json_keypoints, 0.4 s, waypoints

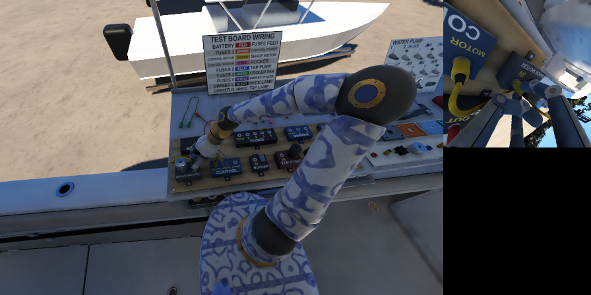R 351 198 75, -8 53 -84, -11 84 54, 20, tips 0 27 100, 12 7 144, -12 6 144. Base. Head -8 55. Camera 11 140 649, 57 -8 -82, -14 -99 0
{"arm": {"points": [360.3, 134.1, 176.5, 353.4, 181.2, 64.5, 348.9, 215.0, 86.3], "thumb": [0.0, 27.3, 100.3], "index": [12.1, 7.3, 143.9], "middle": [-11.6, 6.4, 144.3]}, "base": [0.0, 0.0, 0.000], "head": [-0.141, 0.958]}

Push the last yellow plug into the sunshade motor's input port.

{"arm": {"points": [359.7, 136.0, 165.0, 351.9, 189.1, 56.9, 349.1, 210.0, 70.3], "thumb": [0.0, 27.4, 100.2], "index": [-9.5, 1.2, 132.1], "middle": [9.9, 1.0, 132.1]}, "base": [0.2, 0.0, 0.000], "head": [-0.141, 0.955]}
